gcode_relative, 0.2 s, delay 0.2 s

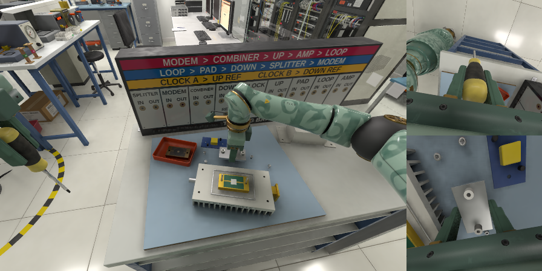R 518 -157 49, 0 0 -100, 97 -26 0, 49. L 394 291 264, 0 0 -100, 100 4 0, 29. Base. Head -7 44. Camera 161 -10 492, 71 -9 -70, -12 -99 0

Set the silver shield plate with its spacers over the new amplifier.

T1 G91 G1 X-6.1 Y1.8 Z10.2 A0.0 B0.0 C0.0 S39.1
T2 G91 G1 X0.0 Y0.0 Z0.0 A0.0 B0.0 C0.0 S0.0
